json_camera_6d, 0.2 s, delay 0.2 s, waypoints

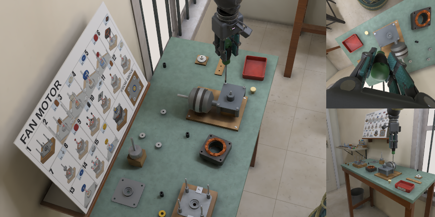R 203 -186 1390, 10 58 81, -87 44 -21, 31. Camera 1278, -9 -59 -80
{"arm": {"position": [0.203, -0.186, 1.390], "rotation": [0.477, 0.686, -0.550, -0.873, 0.443, -0.205], "gripper": 0.031}}

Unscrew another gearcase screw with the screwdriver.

{"arm": {"position": [0.204, -0.182, 1.396], "rotation": [0.350, 0.740, -0.575, -0.931, 0.343, -0.126], "gripper": 0.020}}
